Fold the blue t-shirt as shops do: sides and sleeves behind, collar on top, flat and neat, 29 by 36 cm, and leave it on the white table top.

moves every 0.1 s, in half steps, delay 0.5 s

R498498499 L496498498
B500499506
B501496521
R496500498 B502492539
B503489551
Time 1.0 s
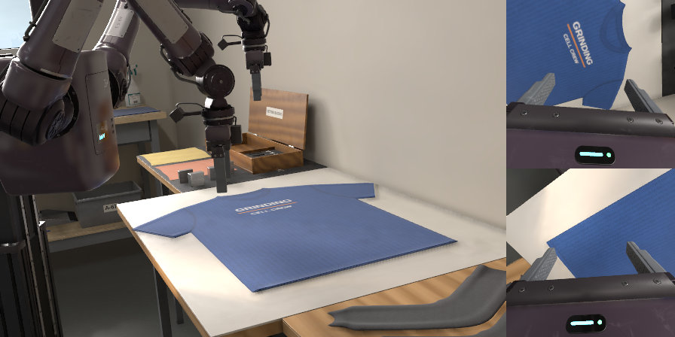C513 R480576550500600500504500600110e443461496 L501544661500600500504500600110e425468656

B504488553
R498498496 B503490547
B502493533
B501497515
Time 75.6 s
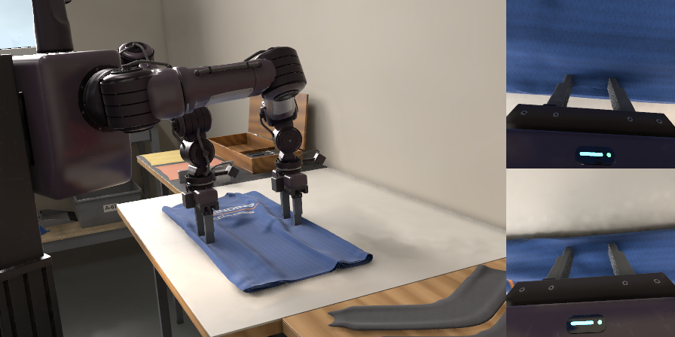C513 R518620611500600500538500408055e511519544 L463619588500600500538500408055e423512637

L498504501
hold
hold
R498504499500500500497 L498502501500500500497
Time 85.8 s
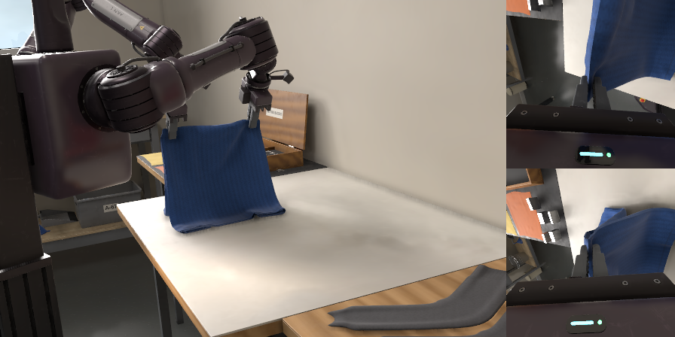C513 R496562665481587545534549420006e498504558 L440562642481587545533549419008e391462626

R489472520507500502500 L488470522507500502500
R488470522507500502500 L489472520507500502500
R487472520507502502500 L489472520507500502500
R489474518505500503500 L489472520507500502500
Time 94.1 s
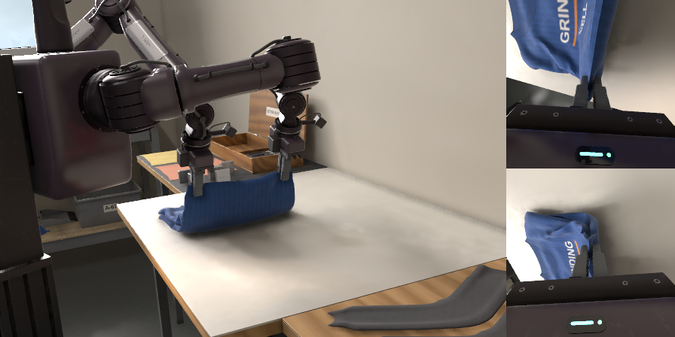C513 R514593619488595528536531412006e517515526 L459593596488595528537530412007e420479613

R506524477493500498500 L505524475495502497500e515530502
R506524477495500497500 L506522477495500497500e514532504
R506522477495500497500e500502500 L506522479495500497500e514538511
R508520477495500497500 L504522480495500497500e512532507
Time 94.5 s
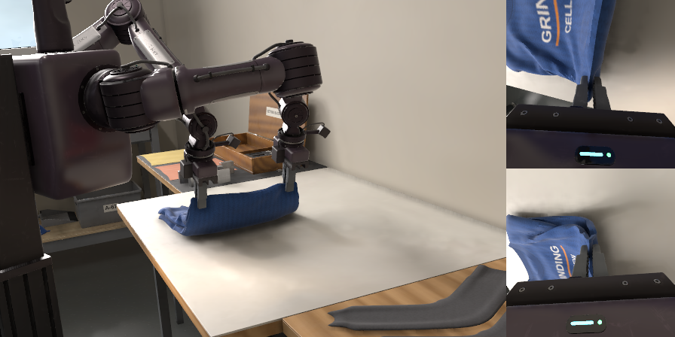C513 R516599614489596525537527411006e517517524 L461599591489596524537526411007e425485615

R506518479495500497500 L506520479494500495500e511524501
R504520480493500498500 L504520480495500497500e510530505
R505518482493500498500 L504520480493500498500e510534505
R505518482495500497500 L505518482493500498500e508532506
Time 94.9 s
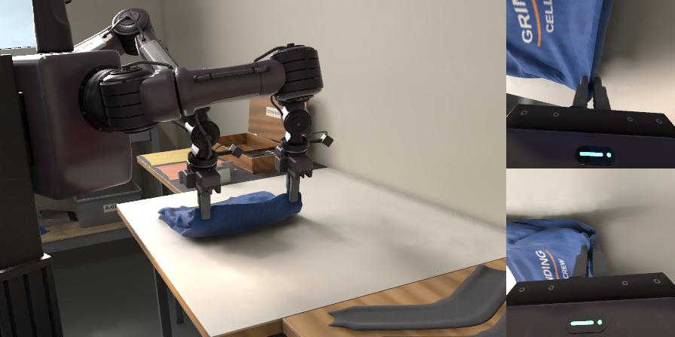C513 R519605608491598520537522410006e518518523 L464605585491598520538521410007e428492616

R505518482495500497500 L504518484495500497500e507528504
R503518482495500497500 L504518484495500497500
R504516484495500497500 L504516484495500497500
R502514485495500497500 L502514485495500497500e505522503
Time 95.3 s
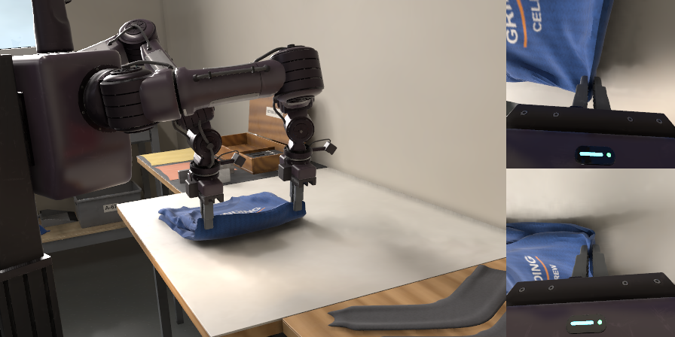C513 R520610604493598516537518409006e518519522 L465610581493598516538517409007e430499617

R502506491 L502508491e503518503
Le501508502
hold
hold
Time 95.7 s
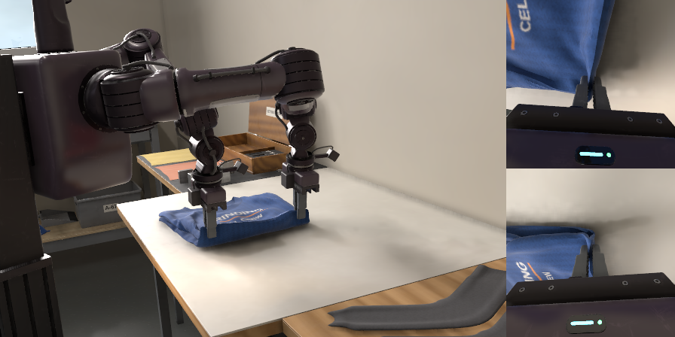C513 R522614600494599513538515408006e518520522 L467613578494599513538514409007e432504618

hold
hold
R496498501
R497498503 L497500503
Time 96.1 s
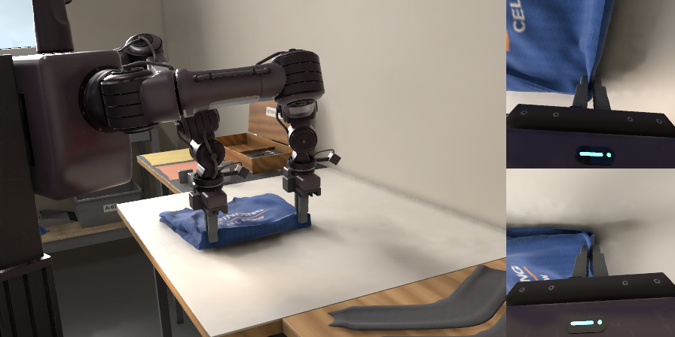C513 R523616599495599511538512408006e518521522 L467616576495599511538512408007e432507618

R497498503
hold
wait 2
R498498501500500500540 L498500499500500500540
R498498501500500500540 L498500499500500500540
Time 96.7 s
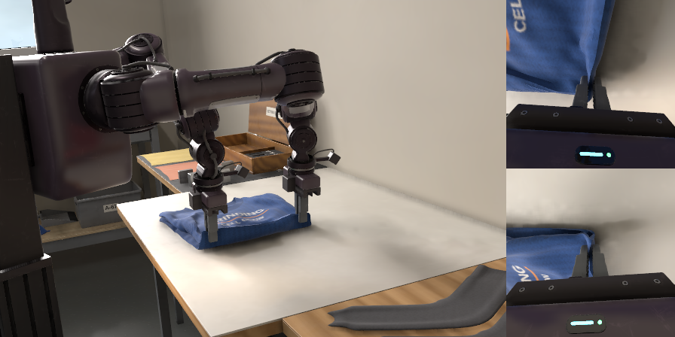C513 R523616599495599511538512408006e518520522 L467616576495599511538512408007e432507618

R498498499500500500540 L496498501500500500540
R498498499499500498540 L496498501500500500540
R496498501499500498534 L498500501499500498540
R496498501 L498500501499500498539
hold
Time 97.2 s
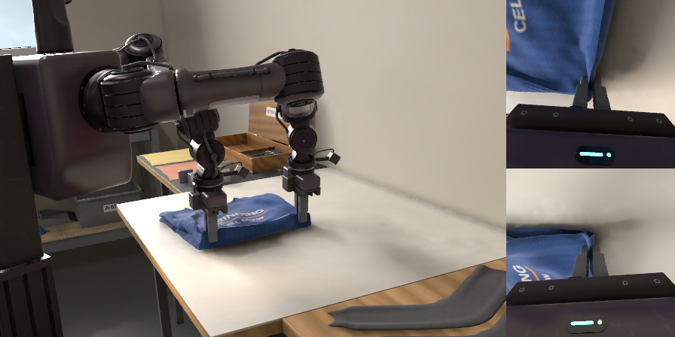C513 R523615599495599511538513408006e518521523 L467616576495599511538512408007e432507618

L498498499
hold
hold
hold
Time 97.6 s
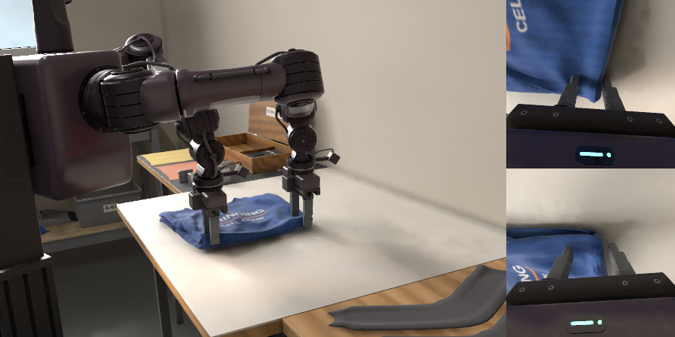C513 R523616599495599511538512408061e518520523 L467616576495599511538512408043e432507619

hold
hold
hold
hold
